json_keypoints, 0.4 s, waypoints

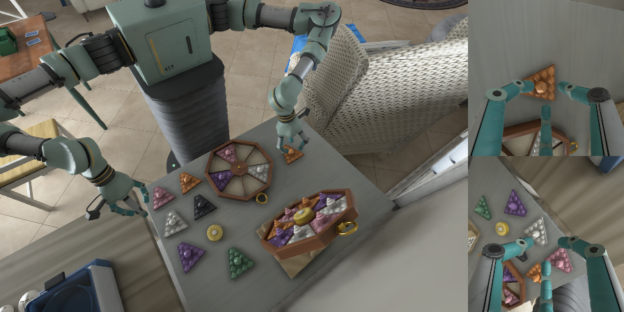R 452 -352 133, 36 9 -93, -90 -24 -38, 46, tips 0 -31 146, 26 15 146, -27 16 147. L 514 239 62, 30 17 -94, 82 46 34, 46, tips 0 31 146, 27 -15 146, -27 -15 146. Base. Camera 792 -199 763, -45 26 -85, 55 83 -3
{"right": {"points": [408.5, -363.1, 244.2, 481.7, -343.9, 145.4, 422.6, -359.7, 120.6], "thumb": [0.0, -31.4, 146.5], "index": [26.4, 15.1, 146.5], "middle": [-26.9, 15.6, 146.7]}, "left": {"points": [478.3, 219.1, 174.5, 541.1, 253.9, 72.9, 487.0, 224.0, 50.5], "thumb": [0.0, 31.0, 146.3], "index": [27.0, -15.0, 146.1], "middle": [-26.7, -15.4, 146.4]}, "base": [0.0, 0.0, 0.000]}

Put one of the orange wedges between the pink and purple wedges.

{"right": {"points": [408.4, -362.9, 244.4, 481.9, -343.7, 145.7, 422.4, -359.7, 120.8], "thumb": [0.0, -30.8, 146.3], "index": [26.7, 15.2, 146.6], "middle": [-27.4, 16.1, 146.6]}, "left": {"points": [477.9, 219.4, 150.4, 536.8, 252.1, 47.3, 490.4, 226.4, 28.0], "thumb": [0.0, 25.6, 146.2], "index": [23.0, -12.7, 146.1], "middle": [-21.6, -12.7, 146.4]}, "base": [0.0, -0.1, 0.000]}
